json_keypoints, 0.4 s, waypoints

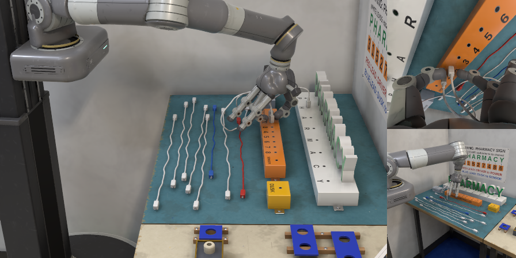R 657 134 851, -12 7 -99, -79 -61 6, 22, tips 0 -24 158, 30 124 157, 0 21 160, -30 124 158. Base. Camera 768 -1593 1660, -18 88 -44, 98 18 -3
{"arm": {"points": [672.2, 125.7, 970.1, 673.8, 146.5, 850.1, 641.1, 121.0, 852.5], "thumb": [0.0, -23.7, 157.7], "index": [30.3, 124.4, 157.3], "middle": [0.0, 21.2, 160.2], "ring": [-30.3, 123.6, 158.0]}, "base": [0.0, 0.0, 0.000]}

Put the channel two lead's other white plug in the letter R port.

{"arm": {"points": [644.7, 98.2, 1088.4, 689.9, 148.9, 987.4, 658.9, 127.8, 971.2], "thumb": [0.0, -24.0, 158.5], "index": [30.3, 124.9, 157.1], "middle": [0.0, 20.7, 160.0], "ring": [-30.3, 125.2, 156.9]}}
